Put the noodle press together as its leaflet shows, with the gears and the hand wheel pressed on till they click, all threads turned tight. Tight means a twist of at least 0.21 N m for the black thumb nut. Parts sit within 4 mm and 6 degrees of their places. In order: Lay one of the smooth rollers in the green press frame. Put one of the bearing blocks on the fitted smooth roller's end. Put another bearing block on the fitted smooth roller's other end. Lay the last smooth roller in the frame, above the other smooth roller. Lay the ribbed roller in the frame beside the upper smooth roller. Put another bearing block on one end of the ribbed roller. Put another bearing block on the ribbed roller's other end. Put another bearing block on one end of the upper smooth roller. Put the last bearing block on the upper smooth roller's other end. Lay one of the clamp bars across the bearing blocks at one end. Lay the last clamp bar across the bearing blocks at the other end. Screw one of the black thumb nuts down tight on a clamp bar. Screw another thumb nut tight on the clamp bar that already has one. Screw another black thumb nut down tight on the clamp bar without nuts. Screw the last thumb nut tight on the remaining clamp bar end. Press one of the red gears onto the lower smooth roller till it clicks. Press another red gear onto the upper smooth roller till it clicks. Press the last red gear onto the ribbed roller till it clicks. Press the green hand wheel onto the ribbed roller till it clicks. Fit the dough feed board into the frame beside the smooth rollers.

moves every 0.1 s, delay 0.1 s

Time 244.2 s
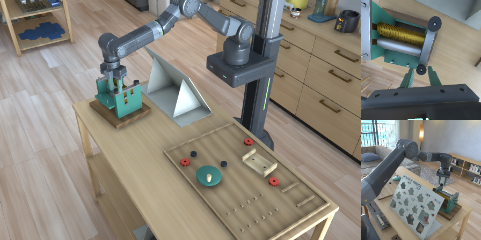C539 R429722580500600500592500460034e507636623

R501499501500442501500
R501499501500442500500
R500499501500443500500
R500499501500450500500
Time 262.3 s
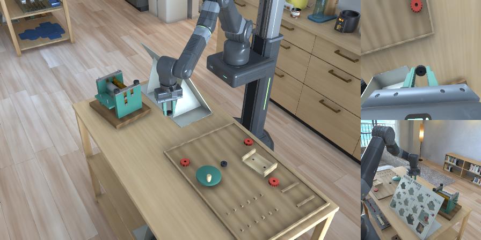C539 R488731554500600499408500460027e539622610

R462473548501483501500
R461476548500482500500
R461478549500481500500
R460481550500480500500
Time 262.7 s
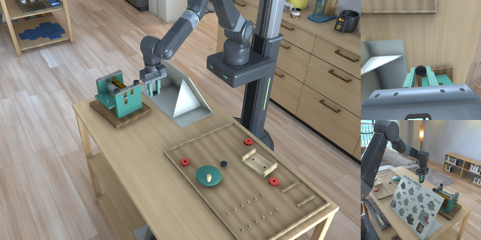C539 R471720575500600499423500437027e533614624

R460484550500480501500
R459488550500479501500
R458491550501478501500
R457495550501477500500
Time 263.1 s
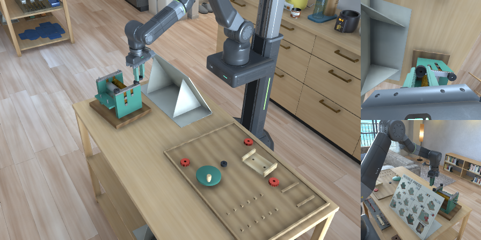C539 R452714596500600499446499416027e525611635

R458499549500477500500
R459502548500478500500
R462504545500479501500
R470505536500482501500
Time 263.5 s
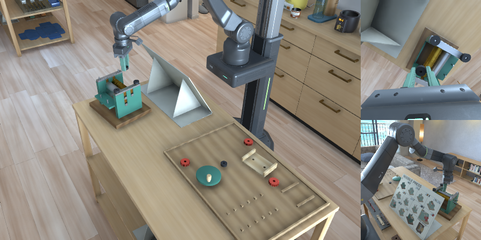C539 R434714617501600499477499403027e514615644

R478505526500487501500
R487506515501493501500
R494506507501496500500
R499504503
